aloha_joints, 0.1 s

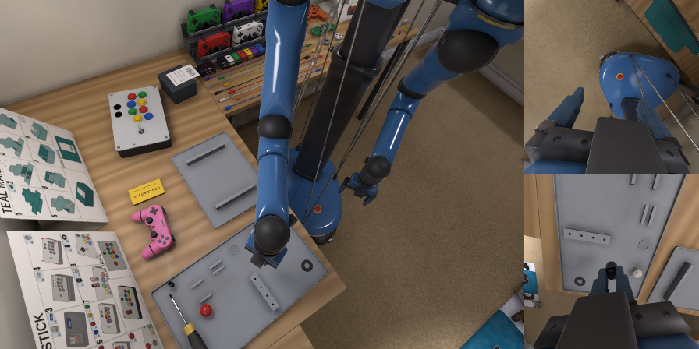R joints -23 39 68 0 -107 29, 608 12 919, 1 0 -100, -10 -99 0, 17. L joints 0 -40 120 0 -79 0, 180 217 721, 0 0 -100, 0 -100 0, 94. Torso joints 676. Base. Camera 797 32 1734, -45 -15 -88, -45 89 8
[0.006, -0.702, 2.089, 0.000, -1.387, -0.005, 1.00, -0.408, 0.688, 1.185, -0.005, -1.867, 0.508, 0.19, 0.676, 0.000, 0.000, 0.000]

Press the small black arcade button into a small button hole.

[0.000, -0.703, 2.090, -0.001, -1.387, 0.000, 1.00, -0.342, 0.605, 1.333, -0.004, -1.933, 0.442, 0.10, 0.676, 0.000, 0.000, 0.000]
